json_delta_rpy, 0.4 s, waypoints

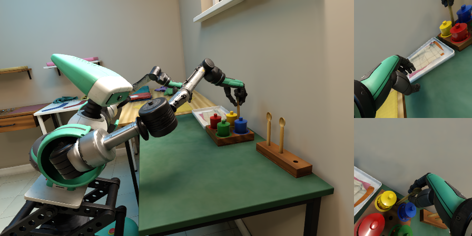R 775 8 933, 21 1 -98, 98 1 21, 3, tips 14 38 124, 23 56 125, 6 55 125, -10 43 56, -22 42 51. L 587 284 902, 18 -1 -98, -98 5 -18, 41, tips 14 -19 124, 21 -75 125, 4 -75 126, -13 -75 122, -28 -77 109. Base. Camera 397 -838 1189, 12 94 -31, 98 -16 -11

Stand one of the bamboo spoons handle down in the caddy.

{"right": {"position": {"x": -1.3, "y": 1.0, "z": -7.0}, "grip": 0.00, "thumb": {"thumb_x": 0.6, "thumb_y": 11.4, "thumb_z": -4.0}, "index": {"index_x": -1.3, "index_y": -7.1, "index_z": -2.6}, "middle": {"middle_x": 0.3, "middle_y": -5.1, "middle_z": -2.1}, "ring": {"ring_x": -0.2, "ring_y": -0.6, "ring_z": -0.3}, "little": {"little_x": 0.5, "little_y": -0.4, "little_z": 0.8}}, "left": {"thumb": {"thumb_x": 0.2, "thumb_y": -0.4, "thumb_z": 0.0}, "index": {"index_x": 0.0, "index_y": -0.1, "index_z": 0.0}, "middle": {"middle_x": 0.1, "middle_y": 0.8, "middle_z": -0.1}, "ring": {"ring_x": 0.0, "ring_y": -0.1, "ring_z": 0.0}, "little": {"little_x": 0.0, "little_y": 0.6, "little_z": 0.0}}, "base": {"forward": 0.0, "left": 0.1, "turn_left": 0.0}}
